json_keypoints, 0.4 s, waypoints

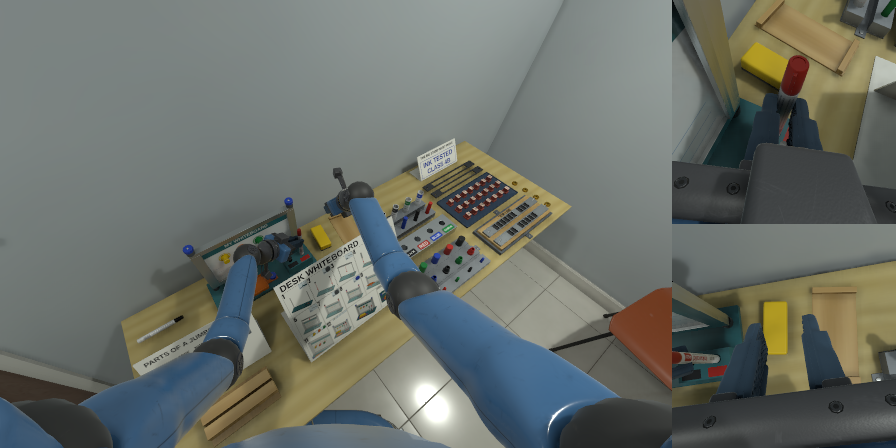R 757 10 233, 53 33 -78, 57 -82 4, 33. L 675 132 142, 63 -52 -57, -64 -77 0, 13. Base. Head 0 52. Camera 106 0 958, 62 0 -78, 0 -100 0
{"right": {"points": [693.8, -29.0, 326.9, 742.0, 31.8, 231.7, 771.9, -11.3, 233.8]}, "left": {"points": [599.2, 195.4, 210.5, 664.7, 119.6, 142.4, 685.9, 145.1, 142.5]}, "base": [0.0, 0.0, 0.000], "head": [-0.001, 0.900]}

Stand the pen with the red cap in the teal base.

{"right": {"points": [693.7, -29.1, 326.9, 741.9, 31.8, 231.7, 771.8, -11.3, 233.8]}, "left": {"points": [599.3, 195.2, 202.8, 666.2, 121.0, 134.6, 684.8, 143.5, 134.8]}, "head": [0.000, 0.902]}
